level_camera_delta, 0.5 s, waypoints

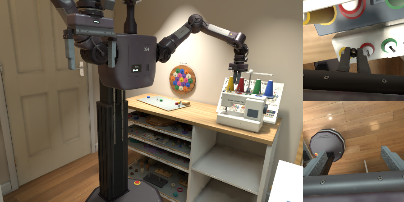R -157 50 570, 0 100 0, -69 0 -73, 110. L 566 208 1361, -1 100 0, 59 1 -80, 13. Base. Camera 1251, 1 25 97, 100 -3 0

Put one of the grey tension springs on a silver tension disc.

R500500500500500500500 L599490391500500499497 B500500500
